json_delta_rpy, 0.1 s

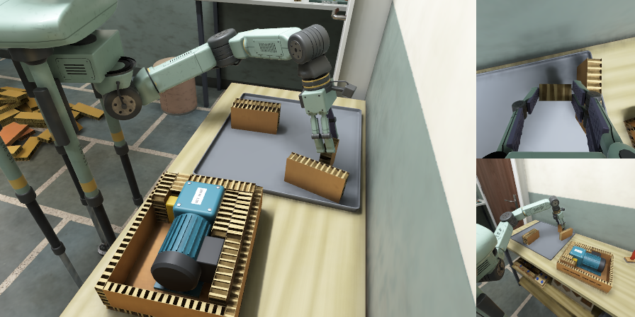R 834 -198 1013, 32 -17 -93, -46 -89 0, 58. Base. Camera 630 -869 1490, -4 77 -63, 100 4 0

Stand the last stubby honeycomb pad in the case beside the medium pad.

{"arm": {"position": {"x": -2.5, "y": -3.2, "z": 20.8}, "rotation": {"roll": 0.2, "pitch": -0.1, "yaw": 0.3}, "grip": 0.44}}
